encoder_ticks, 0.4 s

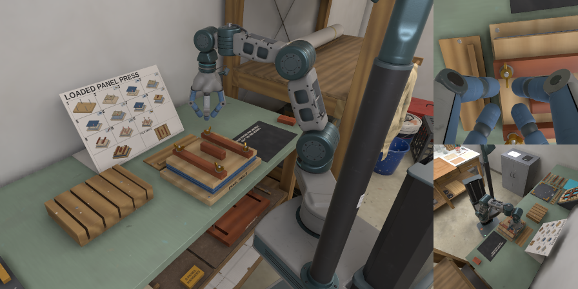R joints 34 -60 17 76 -4 87 -115, 554 90 175, 0 1 -100, -83 56 0, 26, tips 0 -23 157, 23 0 157, 0 23 157, -23 0 157. Torso joints 544. Base. Camera -270 623 666, 69 -49 -54, -56 -82 2
2436,1361,2243,2913,1997,3033,734,26,0,-23,157,23,0,157,0,23,157,-23,0,157,544,0,0,2048

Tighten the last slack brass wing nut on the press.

2466,1321,2258,2984,2035,2946,707,26,0,-23,157,22,0,157,0,22,157,-23,0,157,544,0,0,2048
